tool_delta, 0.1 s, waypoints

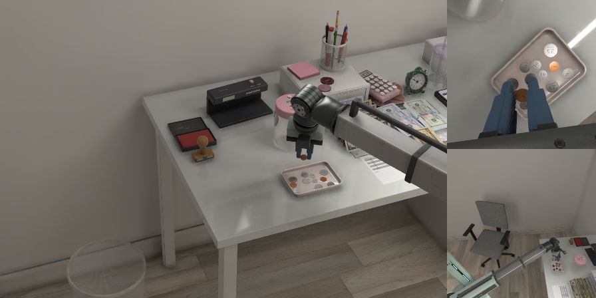R 234 1250 1601, 6 96 28, 98 0 -21, 18. Camera 1353, 1 61 79, 100 -1 0

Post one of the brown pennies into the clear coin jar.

R532490479505522486497
